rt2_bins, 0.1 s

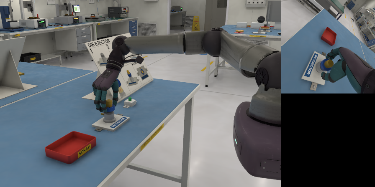R 586 -187 68, -1 -2 -100, 33 94 -2, 49, tips 15 15 124, 24 79 126, 6 79 126, -10 41 61, -21 40 57. Base. Camera 232 711 444, 24 -92 -32, -97 -25 -1

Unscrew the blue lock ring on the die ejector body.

0 128 128 129 128 129 93 126 128 128 128 128 128 128 128 128 128 128 128 128 128 127 129 128 128 128
